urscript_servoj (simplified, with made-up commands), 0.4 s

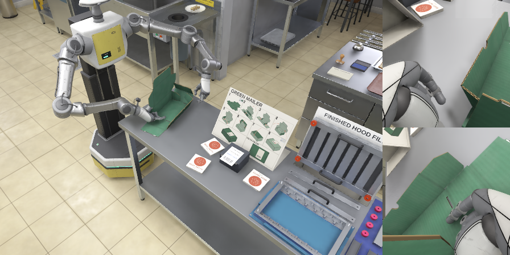R joints 40 50 -66 114 45 -28 131, 589 -22 45, -9 97 -22, 76 -7 -65, 60, tips 10 -2 134, 19 103 136, 7 47 80, -10 43 71. L joints 60 55 -68 64 -70 58 172, 670 236 41, -42 -24 -87, -85 45 28, 25, tips 15 -22 122, 17 -79 123, 6 -47 80, -11 -44 71. Torso joints 745. Base. Camera 1723 -945 1245, -50 54 -68, 73 68 -1
right: servoj([0.6954, 0.8736, -1.1442, 1.9836, 0.7910, -0.4822, 2.2883])
right: rq_move(107)
right: set_thumb([0.010, -0.002, 0.134])
right: set_index([0.019, 0.103, 0.136])
right: set_middle([0.007, 0.047, 0.080])
right: set_ring([-0.010, 0.043, 0.071])
left: servoj([1.0394, 0.9576, -1.1788, 1.1119, -1.2176, 1.0183, 3.0067])
left: rq_move(193)
left: set_thumb([0.015, -0.022, 0.122])
left: set_index([0.017, -0.079, 0.123])
left: set_middle([0.006, -0.047, 0.080])
left: set_ring([-0.011, -0.044, 0.071])
set_torso([0.745])
set_base([0.000, 0.000, 0.0000])

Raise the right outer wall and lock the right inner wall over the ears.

right: servoj([0.6934, 0.8662, -1.1666, 1.9547, 0.8358, -0.4639, 2.2788])
right: rq_move(85)
right: set_thumb([0.010, 0.001, 0.134])
right: set_index([0.008, 0.125, 0.127])
right: set_ring([-0.010, 0.046, 0.076])
left: servoj([1.2241, 1.0065, -1.5737, 1.1944, -0.9481, 0.8368, 3.0028])
left: rq_move(194)
left: set_thumb([0.015, -0.023, 0.123])
set_base([0.000, 0.000, -0.0002])
